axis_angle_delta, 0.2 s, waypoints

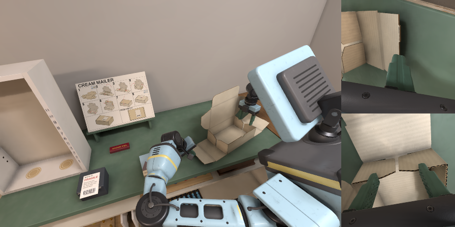R 534 -184 85, -2 9 -100, -100 -8 1, 67. L 499 230 66, 3 -57 -82, 19 81 -56, 0. Base. Camera 8 561 753, 74 -34 -58, -47 -88 -8

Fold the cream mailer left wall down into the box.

right position: 0.0 -0.1 -1.3; rotation: -0.62 0.79 -0.02 0.6; gripper: 6.8
left position: 0.3 0.6 -2.5; rotation: -0.37 0.51 0.78 9.1; gripper: 0.0
base: 0.0 0.0 0.0
